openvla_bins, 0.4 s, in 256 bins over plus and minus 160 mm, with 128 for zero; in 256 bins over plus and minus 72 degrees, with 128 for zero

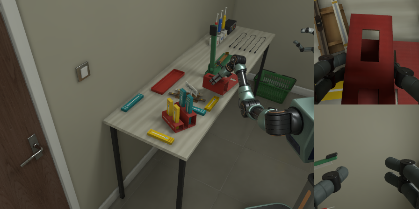R 751 -355 1438, -83 -50 24, 22 -70 -68, 50, tips 0 -34 146, 12 33 146, -12 33 147. L 385 -164 1830, -43 42 80, 66 -46 60, 53, tips 0 38 145, 12 -32 146, -12 -32 146. Base. Camera 1130, 0 -79 -61

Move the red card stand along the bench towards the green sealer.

129 128 128 128 128 128 101 128 128 128 128 128 128 128 128 128 155 127 167 128 127 128 78 128 128 128 128 128 128 128 128 128 128 128 128
